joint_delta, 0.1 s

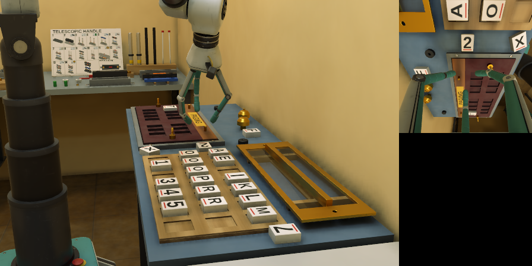R joints 67 72 -99 128 73 -53 -84, 417 -225 71, 5 34 -94, -78 60 17, 57, tips 0 -35 200, 30 17 199, -30 17 200. Torso joints 459. Base. Camera 26 -1263 360, 34 90 -29, 94 -35 0

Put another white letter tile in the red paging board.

R502563510472562500390501t500500500i500500500m500500500 B500500500
